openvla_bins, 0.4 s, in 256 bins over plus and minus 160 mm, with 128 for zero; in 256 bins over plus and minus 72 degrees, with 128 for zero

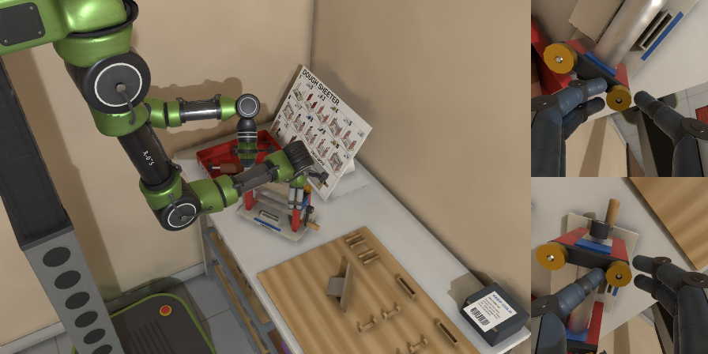R 94 70 1484, 0 74 68, -17 67 -73, 30, tips 0 -24 145, 12 22 145, -12 23 146. L -53 5 1551, 0 72 69, 0 69 -72, 29, tips 0 24 145, 12 -22 146, -12 -23 146. Base. Camera 1223, 0 -73 -69

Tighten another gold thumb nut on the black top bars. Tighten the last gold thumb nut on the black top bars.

127 128 128 128 68 71 68 128 131 128 128 125 128 128 125 129 129 128 128 128 68 72 68 128 125 128 128 131 128 128 131 128 128 128 128
